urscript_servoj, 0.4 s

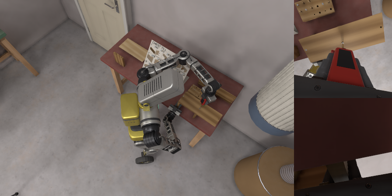R joints 33 6 -108 73 -92 -62 133, 349 156 73, 68 69 23, -71 70 -1, 18. L joints 103 18 -92 84 102 -94 82, 463 38 311, 1 0 -100, 26 -97 0, 42. Torso joints 476. Base. Camera 4 -500 1580, 3 43 -90, 99 -11 -2
servoj([0.5761, 0.1036, -1.8791, 1.2815, -1.6083, -1.0768, 2.3157]) # right
rq_move(214) # right
servoj([1.8060, 0.3092, -1.6009, 1.4726, 1.7840, -1.6364, 1.4314]) # left
rq_move(158) # left
set_torso([0.476])
set_base([0.000, 0.000, 0.0000])

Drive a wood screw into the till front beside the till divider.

servoj([0.5769, 0.1022, -1.8817, 1.2745, -1.6186, -1.0851, 2.3024]) # right
rq_move(255) # right
servoj([1.7786, 0.3128, -1.6139, 1.4799, 1.7656, -1.6129, 1.4312]) # left
rq_move(181) # left
set_torso([0.475])
set_base([0.000, 0.000, -0.0001])
